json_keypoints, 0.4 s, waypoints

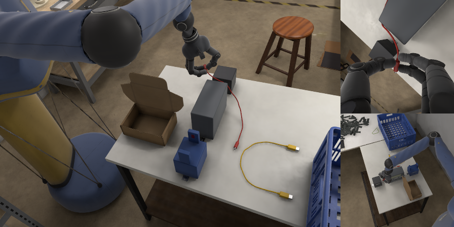R 821 -126 157, 30 4 -95, -95 -12 -30, 4, tips 0 -15 158, 15 11 160, -15 13 160. Base. Camera 661 -994 894, -2 66 -75, 99 -11 -12
{"arm": {"points": [785.7, -130.4, 271.4, 832.7, -124.2, 160.5, 810.3, -126.9, 153.4], "thumb": [0.0, -14.5, 157.9], "index": [15.2, 10.6, 160.5], "middle": [-15.2, 12.8, 160.4]}, "base": [0.0, 0.0, 0.000]}

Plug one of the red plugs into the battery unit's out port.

{"arm": {"points": [772.3, -96.7, 250.4, 805.1, -97.4, 134.5, 788.6, -86.6, 131.5], "thumb": [0.0, -5.9, 153.7], "index": [15.2, 3.1, 156.2], "middle": [-15.2, 3.7, 155.4]}, "base": [0.0, 0.1, 0.000]}
